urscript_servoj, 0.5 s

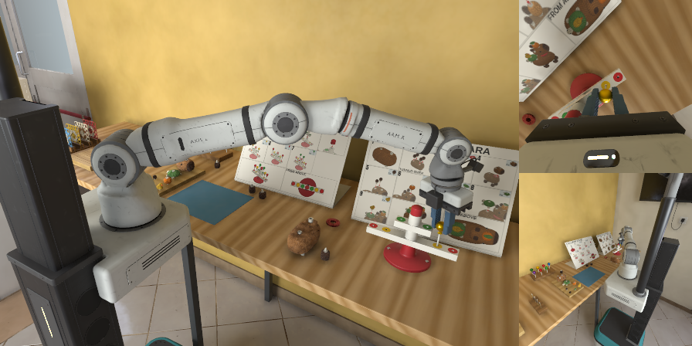R joints 64 70 35 4 66 -31, 418 -705 130, 13 -11 -99, -58 -82 1, 24. Torso joints 558. Base. Camera -457 -675 631, 79 45 -43, 49 -87 -1
servoj([1.1202, 1.2219, 0.6091, 0.0761, 1.1568, -0.5327])
rq_move(200)
set_torso([0.558])
set_base([0.000, 0.000, 0.0000])

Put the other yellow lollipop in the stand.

servoj([1.1203, 1.2155, 0.6256, 0.0763, 1.1477, -0.5335])
rq_move(159)
set_base([0.000, 0.000, 0.0001])
